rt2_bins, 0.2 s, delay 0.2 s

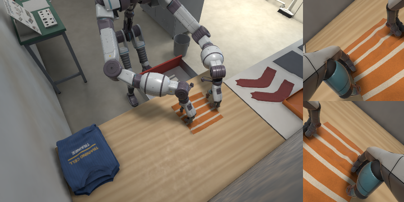R 851 -33 836, -26 -4 -96, 96 12 -27, 45, tips 21 25 154, 30 91 154, 6 91 155. L 849 192 838, -27 3 -96, -96 11 27, 45, tips 21 -25 153, 30 -91 154, 6 -91 154. Base. Camera 1301 -560 1971, -49 28 -83, 50 86 0

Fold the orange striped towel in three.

0 137 128 128 129 115 128 158 128 128 128 128 128 128 128 128 128 137 128 128 126 115 128 158 128 128 128 128 128 128 128 128 128 128 128 128
